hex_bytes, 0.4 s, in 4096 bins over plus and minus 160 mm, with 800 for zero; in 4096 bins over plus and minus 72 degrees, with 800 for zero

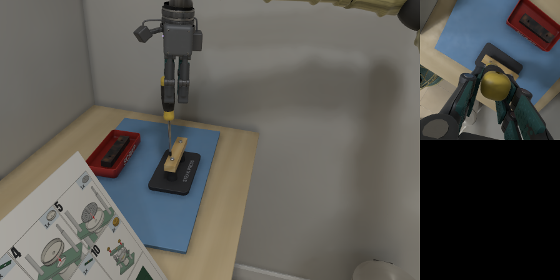R -54 297 676, -1 100 -1, -12 1 99, 31. Base. Camera 1360, 4 53 85, 100 -7 0

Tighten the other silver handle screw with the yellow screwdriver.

81D82F8048007F82DFCE8800800800
